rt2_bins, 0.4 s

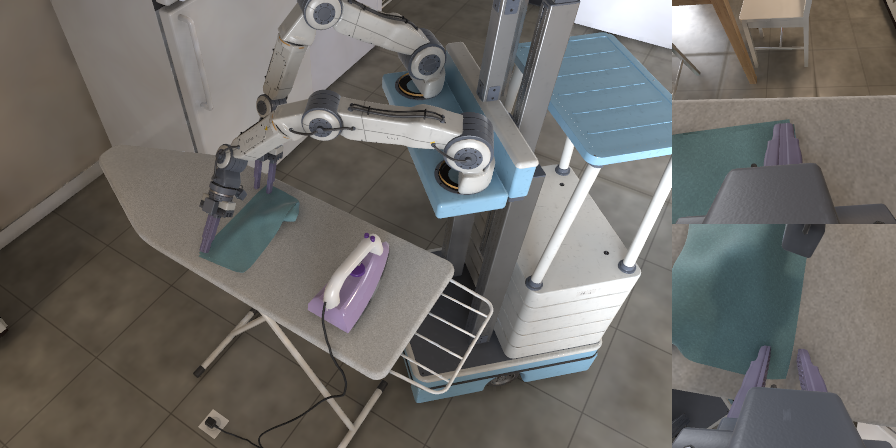R 753 -83 895, 24 26 -94, 78 -62 3, 30. L 924 109 896, 44 51 -74, 76 -65 0, 0. Camera 731 1100 2035, -10 -66 -75, -98 19 -3

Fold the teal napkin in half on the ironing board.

0 120 131 137 122 136 127 112 119 130 136 128 130 129 98
